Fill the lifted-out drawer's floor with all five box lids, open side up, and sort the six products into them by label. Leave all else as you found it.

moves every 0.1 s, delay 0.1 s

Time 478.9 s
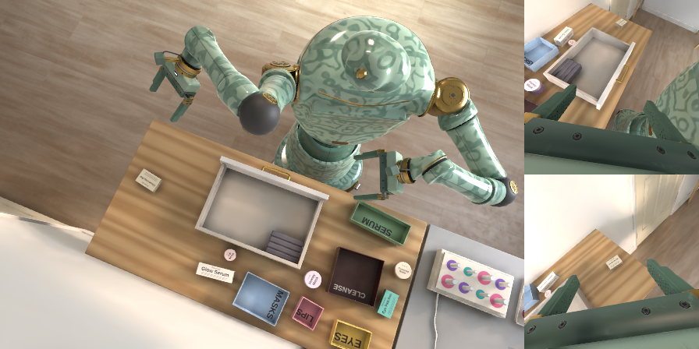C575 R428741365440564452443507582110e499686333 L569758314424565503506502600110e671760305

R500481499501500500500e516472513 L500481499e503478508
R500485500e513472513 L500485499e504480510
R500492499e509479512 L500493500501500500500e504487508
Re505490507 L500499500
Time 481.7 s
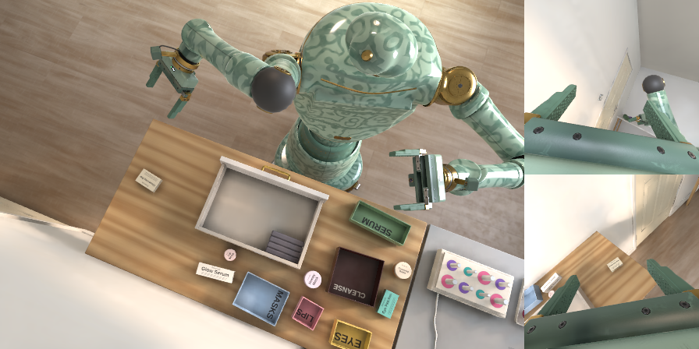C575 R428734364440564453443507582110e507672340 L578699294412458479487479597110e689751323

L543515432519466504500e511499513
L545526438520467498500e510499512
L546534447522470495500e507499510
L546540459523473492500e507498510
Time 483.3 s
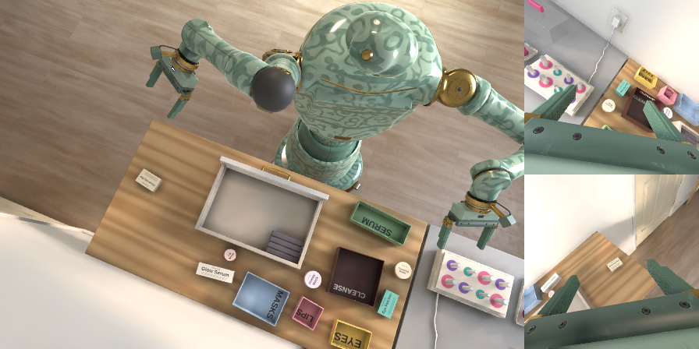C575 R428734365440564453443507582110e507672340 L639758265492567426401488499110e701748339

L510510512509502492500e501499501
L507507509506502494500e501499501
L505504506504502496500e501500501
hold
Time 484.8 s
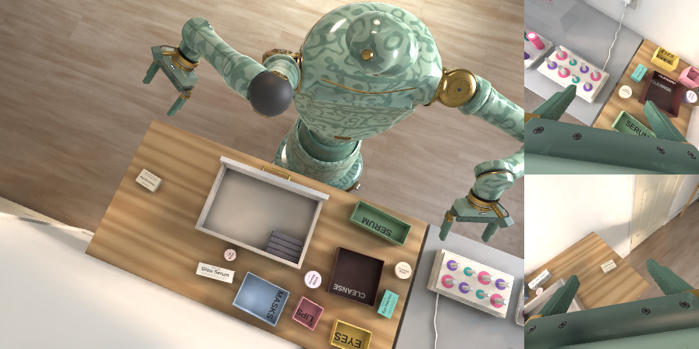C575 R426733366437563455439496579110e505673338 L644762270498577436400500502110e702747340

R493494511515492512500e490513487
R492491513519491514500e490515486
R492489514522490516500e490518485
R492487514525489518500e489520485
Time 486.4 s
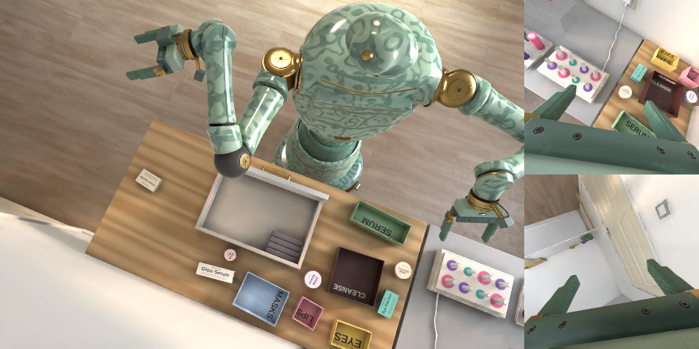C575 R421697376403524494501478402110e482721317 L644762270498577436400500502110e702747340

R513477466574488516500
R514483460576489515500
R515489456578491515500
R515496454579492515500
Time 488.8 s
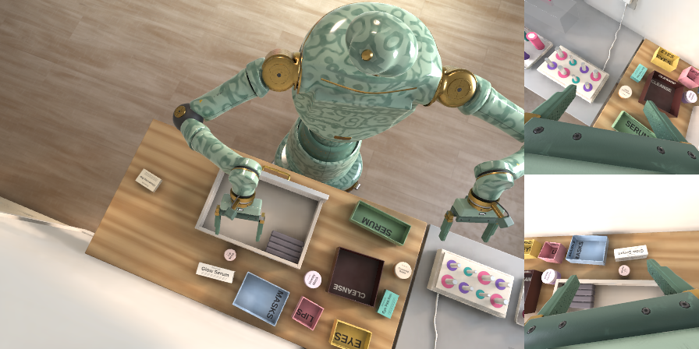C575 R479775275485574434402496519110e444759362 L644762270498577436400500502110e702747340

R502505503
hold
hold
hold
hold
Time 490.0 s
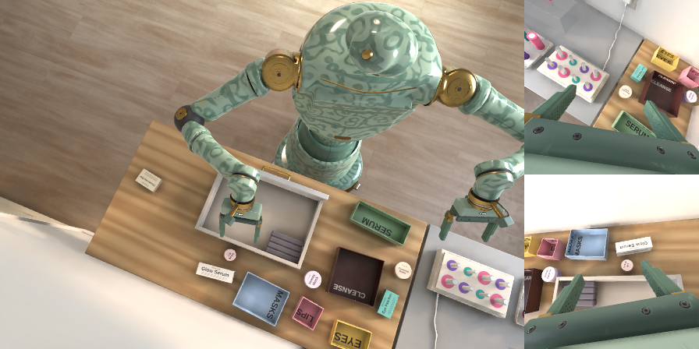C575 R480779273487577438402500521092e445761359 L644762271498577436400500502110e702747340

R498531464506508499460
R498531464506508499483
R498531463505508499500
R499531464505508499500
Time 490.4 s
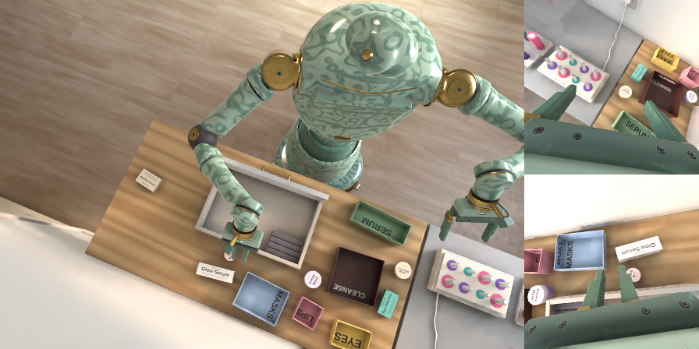C575 R478794257482583448405499532022e456767346 L644762270498577436400500502110e702747340

R499531464506507499500
R499529464505507499500
R499525469503506499500
R499519476502504500500
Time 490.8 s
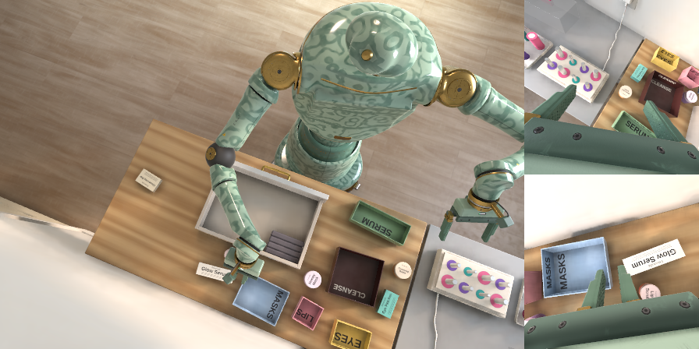C575 R477808241478588458409498542022e470769333 L644762270498577436400500502110e702747340

R499511487501502500500
R500503496
hold
hold
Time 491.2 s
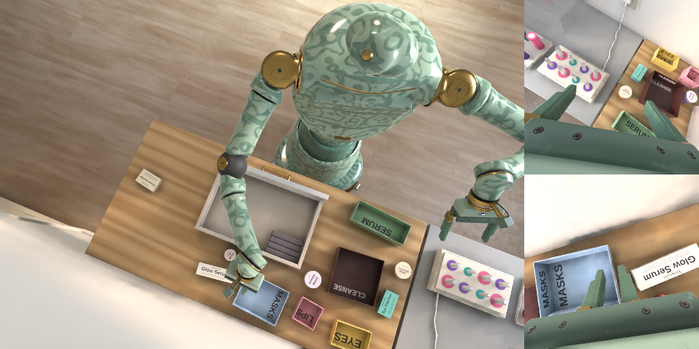C575 R477813235477589461411497546022e477767327 L644762270498577436400500502110e702747340

R500509500
R500519500499500500500
R500524501
R500523501
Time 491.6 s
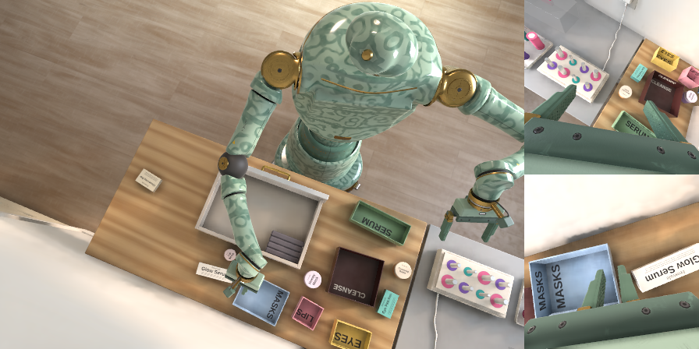C575 R477817235477589460411497546022e478769327 L644762270498577436400500502110e702747340

R500517501
R500508500
R500503500
hold
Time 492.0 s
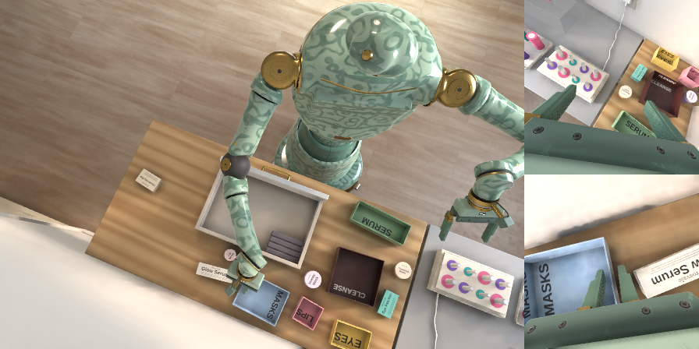C575 R477825235477589460411497546022e480771328 L644762270498577436400500502110e702747340

hold
R500499501500500500478
hold
hold
hold
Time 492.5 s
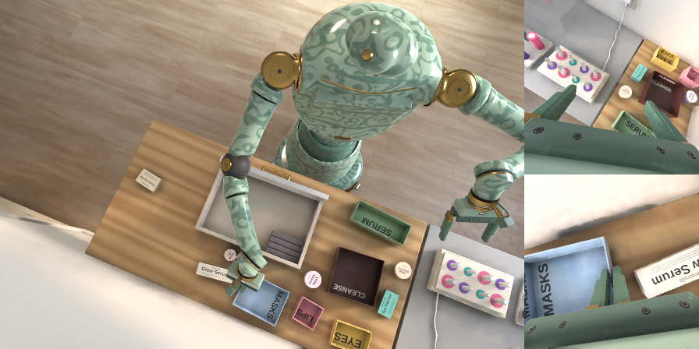C575 R477825235477589460411497546002e480771328 L644762270498577436400500502110e702747340

hold
hold
R500486502
R499472505500501500500
R498465514500508500500
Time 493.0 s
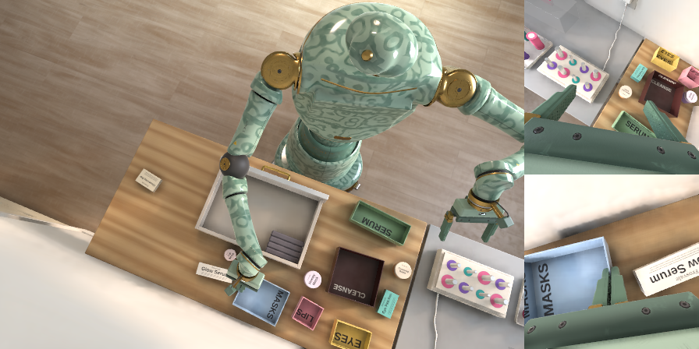C575 R477821235477589460411497546002e479771328 L644762270498577436400500502110e702747340

R497465524500515500500
R496473531500518500500
R495483535500519500500
R495491537501519500500
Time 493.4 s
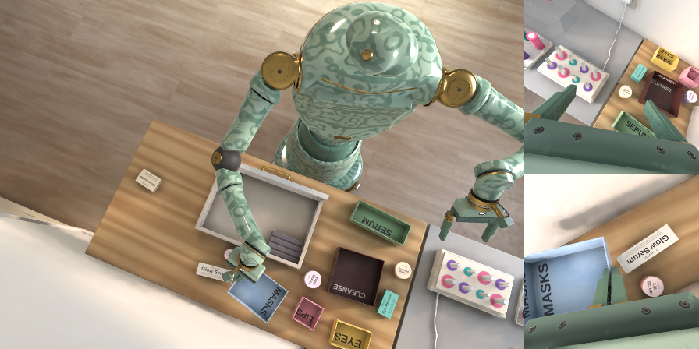C575 R476808246468588465423498563002e473770332 L644762270498577436400500502110e702747340

R495496537501518500500
R496499537501519500500
R496500536500519499500
R496500535500519499500
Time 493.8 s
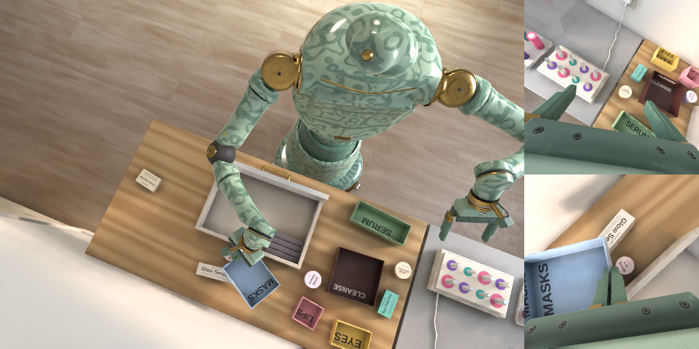C575 R475806259460588473440497580002e468774338 L644762270498577436400500502110e702747340

R496500534501519500500
R497499534501519500500e488494507
R499499534501519500500e479481506
R498500534501518500500e475472504
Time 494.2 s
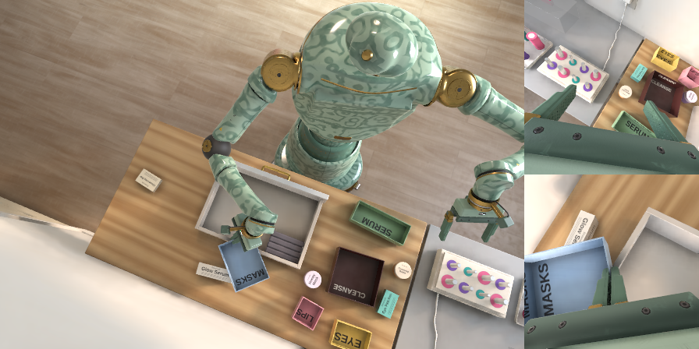C575 R473806276453587485467499594002e464775343 L644762270498577436400500502110e702747340

R498500534501518499500e476467504
R498499535500519499500e478465504
R497499537500519500500e480465505
R497500538501519500500e483470506
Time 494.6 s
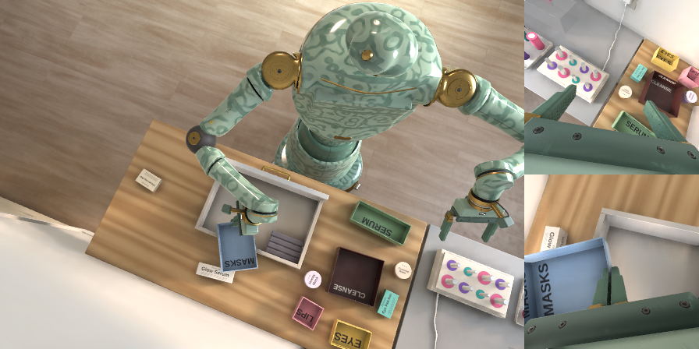C575 R473806288451587495489500599002e454762345 L644762270498577436400500502110e702747340

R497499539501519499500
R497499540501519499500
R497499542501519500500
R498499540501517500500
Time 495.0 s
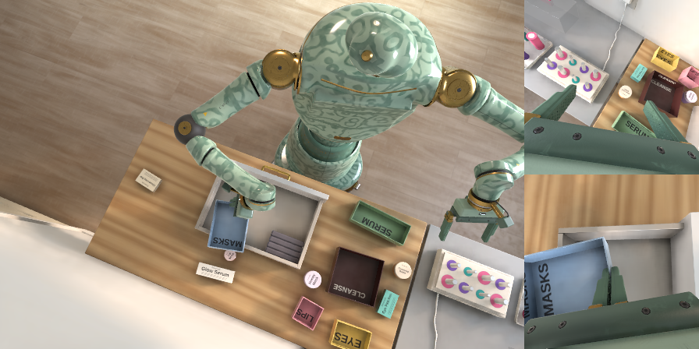C575 R471805307452587510520501598002e447752350 L644762270498577436400500502110e702747340

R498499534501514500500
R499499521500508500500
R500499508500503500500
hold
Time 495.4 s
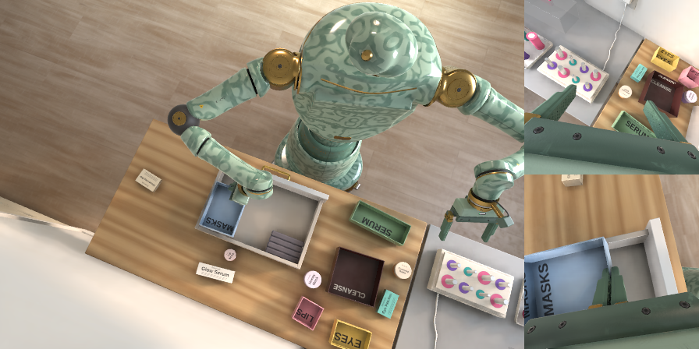C575 R471805318454587517535501593002e443747355 L644762270498577436400500502110e702747340

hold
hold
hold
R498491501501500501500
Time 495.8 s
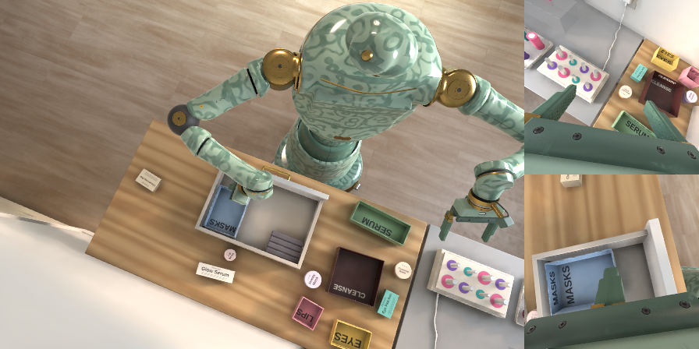C575 R471805318454587517536501593000e443747355 L644762270498577436400500502110e702747340

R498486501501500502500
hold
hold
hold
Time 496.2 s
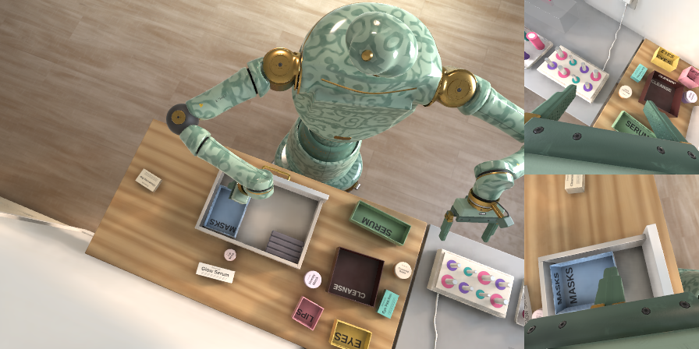C575 R471802319453586518536500593000e443744354 L644762270498577436400500502110e702747340

R500508500500500499522
R501516500
R501520500499500498500
R501519500
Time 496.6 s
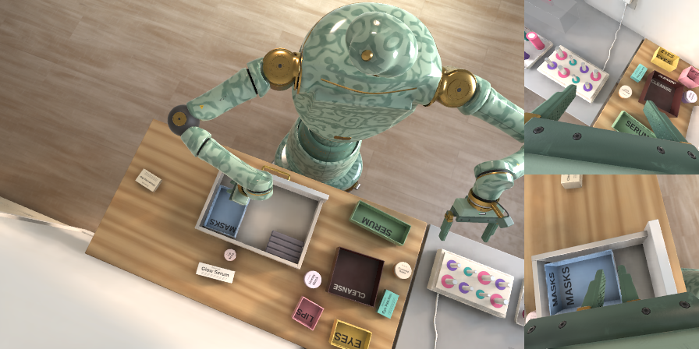C575 R471806318453587518536500593022e443747355 L644762270498577436400500502110e702747340

R501512501499500499500
hold
hold
hold
R499509500
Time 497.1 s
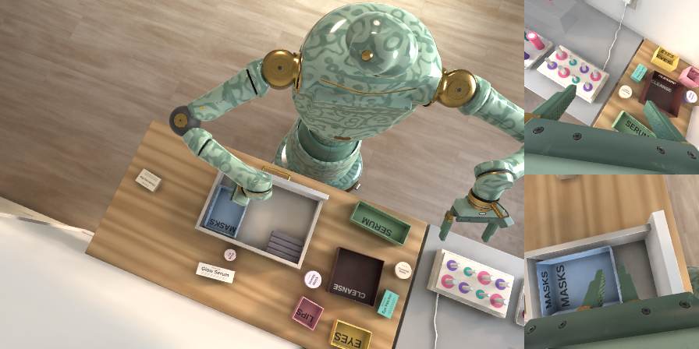C575 R471810318454587517536501593022e444750356 L644762270498577436400500502110e702747340

R499519500
R500524501
R500524501
R500517500
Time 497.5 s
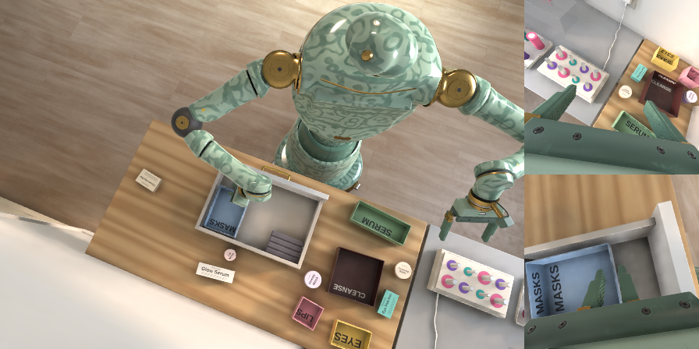C575 R470817319454587518536500593022e444754356 L644762270498577436400500502110e702747340

R500508500
R501503500
hold
hold
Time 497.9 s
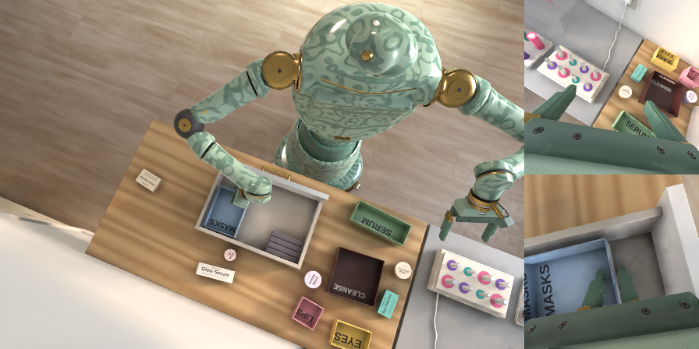C575 R470822319454587517536500593022e445757356 L644762270498577436400500502110e702747340

R500499501500500500478
hold
hold
hold
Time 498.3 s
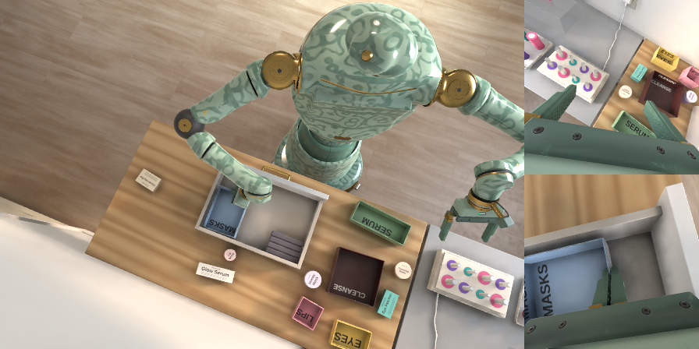C575 R471822319454587517536500593002e445757356 L644762270498577436400500502110e702747340

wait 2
R498499499500501500500
R496498498500502500500
hold
R499500500
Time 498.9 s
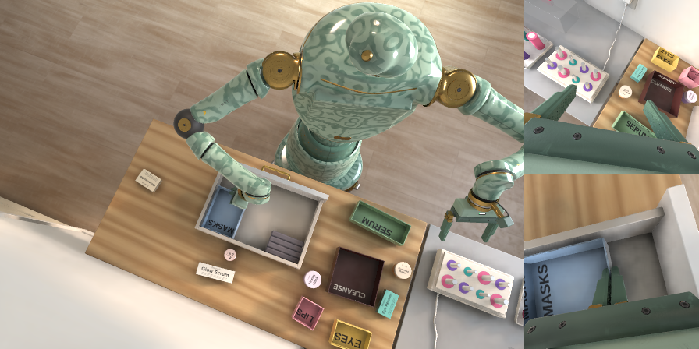C575 R469822318455587518538500593002e445757356 L644762270498577436400500502110e702747340

R500501500
hold
hold
hold
R500499501499500500513
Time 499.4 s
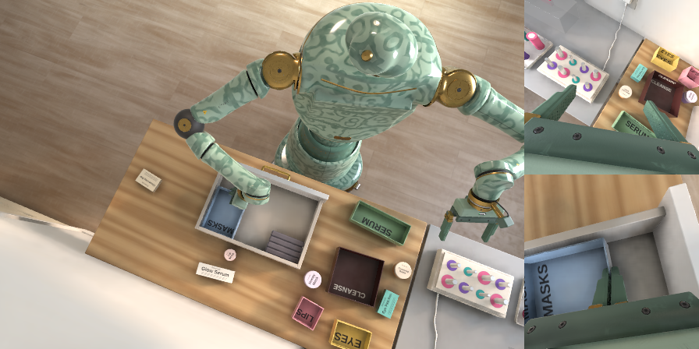C575 R469822318455587518538500593002e445757356 L644762270498577436400500502110e702747340

hold
hold
hold
R498497498501496499540
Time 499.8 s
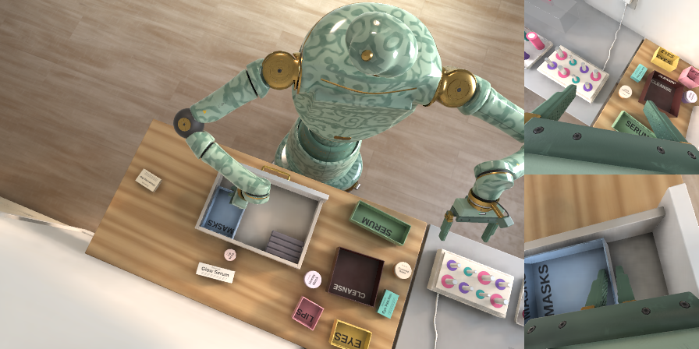C575 R469822318455587518538501593015e445757357 L644762270498577436400500502110e702747340

R494491494501489499540
R492488491500484499540
R492487491500483499540
R492488491501482498514
